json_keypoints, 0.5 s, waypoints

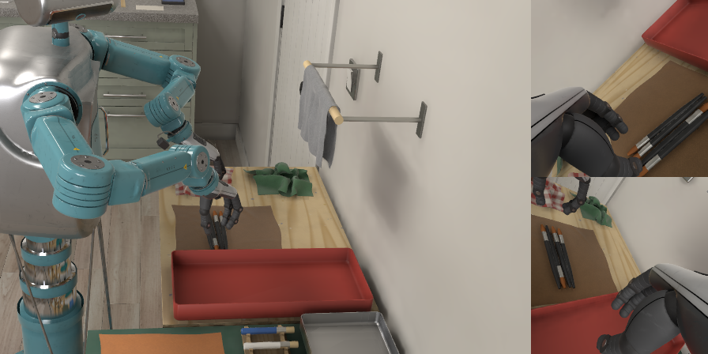R 412 -255 156, 0 -1 -100, 80 60 -1, 36, tips 15 21 124, 21 73 126, 4 72 125. L 397 2 122, 0 -1 -100, -100 -2 0, 35, tips 15 -21 124, 21 -71 125, 4 -72 125. Base. Camera 262 -1662 1019, 15 87 -46, 99 -14 8
{"right": {"points": [412.3, -254.5, 275.5, 389.2, -272.1, 155.7, 434.4, -238.3, 155.3], "thumb": [15.2, 21.2, 124.4], "index": [21.0, 72.9, 125.6], "middle": [4.2, 72.3, 125.4]}, "left": {"points": [396.7, 2.1, 242.3, 369.2, 1.1, 122.2, 424.6, 1.9, 122.3], "thumb": [15.5, -21.4, 124.5], "index": [20.9, -71.1, 125.5], "middle": [4.1, -72.4, 125.3]}, "base": [0.0, 0.0, 0.000]}

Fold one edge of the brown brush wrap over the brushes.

{"right": {"points": [416.9, -196.5, 257.7, 393.6, -205.5, 137.8, 439.3, -187.9, 137.6], "thumb": [15.2, 25.5, 123.9], "index": [21.0, 68.3, 125.1], "middle": [4.2, 68.7, 124.9]}, "left": {"points": [384.4, 32.1, 216.5, 359.2, 31.3, 96.4, 410.0, 31.9, 96.5], "thumb": [15.5, -23.7, 124.0], "index": [20.9, -68.1, 125.0], "middle": [4.1, -69.4, 124.8]}}
